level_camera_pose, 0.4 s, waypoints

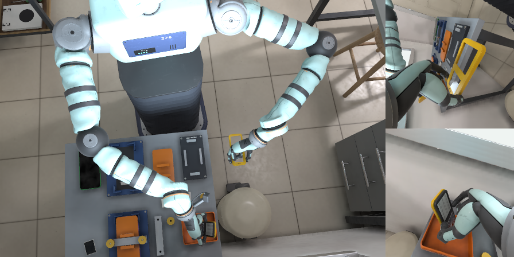R 49 1094 -50, 51 86 -2, -5 1 -100, 27, tips 12 14 91, 13 67 92, 5 38 52. L 168 1105 181, 5 87 -49, 99 0 11, 28, tips 13 -12 104, 13 -68 105, 5 -38 52. Camera 1179, 0 97 26, 100 0 0
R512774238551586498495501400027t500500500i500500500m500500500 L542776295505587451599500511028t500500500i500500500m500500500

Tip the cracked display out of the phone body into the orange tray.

R512775236580559489487500401011t500513495i503485494m500499501 L542776295505587450599500511014t502477495i502523495m500500499
